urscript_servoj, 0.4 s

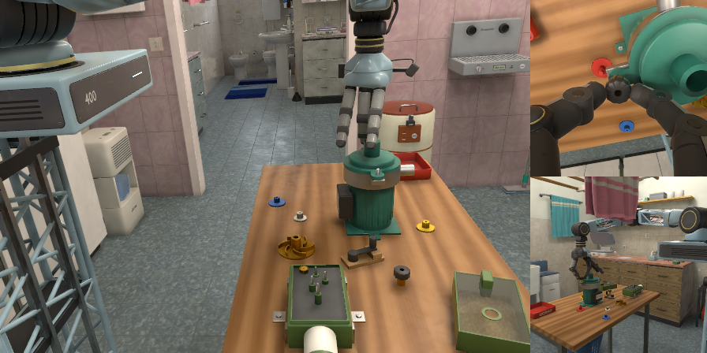R joints 25 82 78 107 -85 76 -171, 642 260 197, -1 0 -100, -32 -95 1, 22, tips 0 -25 175, 30 126 156, 0 21 180, -30 126 156. Torso joints 678. Base. Camera 486 -658 488, -8 92 -39, 100 6 -7
servoj([0.4418, 1.4259, 1.3615, 1.8699, -1.4854, 1.3340, -2.9823])
rq_move(218)
set_thumb([0.000, -0.025, 0.175])
set_index([0.030, 0.126, 0.156])
set_middle([0.000, 0.021, 0.180])
set_ring([-0.030, 0.126, 0.156])
set_torso([0.678])
set_base([0.000, 0.000, 0.0000])

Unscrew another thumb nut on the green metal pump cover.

servoj([0.3930, 1.4183, 1.3667, 1.8318, -1.4676, 1.3380, -2.6517])
rq_move(231)
set_thumb([0.000, -0.021, 0.177])
set_middle([0.000, 0.018, 0.176])
set_torso([0.679])
